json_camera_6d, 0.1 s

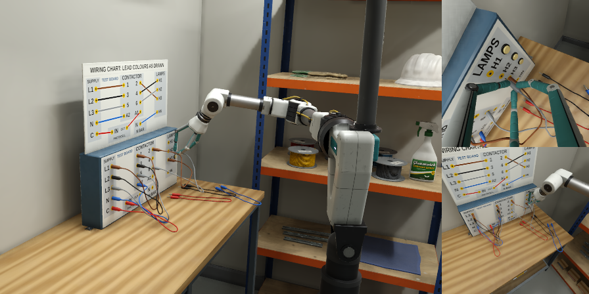R -187 23 1919, -54 70 46, 76 65 -10, 14, tips 0 -20 200, 10 2 196, -10 2 196. Base. Camera 1525, 5 -97 -24
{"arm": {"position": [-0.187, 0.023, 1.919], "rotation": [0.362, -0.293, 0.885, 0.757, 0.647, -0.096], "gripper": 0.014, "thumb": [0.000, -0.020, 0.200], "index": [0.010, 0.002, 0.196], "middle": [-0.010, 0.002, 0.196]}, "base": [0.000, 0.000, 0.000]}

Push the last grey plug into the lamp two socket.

{"arm": {"position": [-0.192, 0.021, 1.921], "rotation": [0.351, -0.294, 0.889, 0.757, 0.648, -0.084], "gripper": 0.000, "thumb": [0.000, -0.020, 0.199], "index": [-0.005, 0.001, 0.191], "middle": [0.005, 0.000, 0.191]}, "base": [0.000, 0.000, 0.000]}
